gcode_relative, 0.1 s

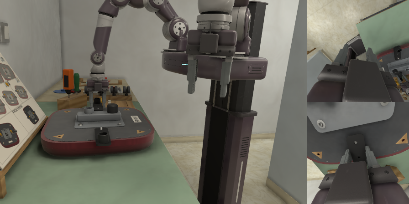R 419 -241 881, 0 0 -100, 99 -14 0, 46. L 298 404 1073, 0 1 -100, 70 -71 0, 58. Base. Camera 606 806 1156, -40 -89 -23, -92 40 4

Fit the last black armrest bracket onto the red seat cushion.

T1 G91 G1 X-0.1 Y-0.2 Z-2.7 A0.0 B0.0 C0.0 S35.7
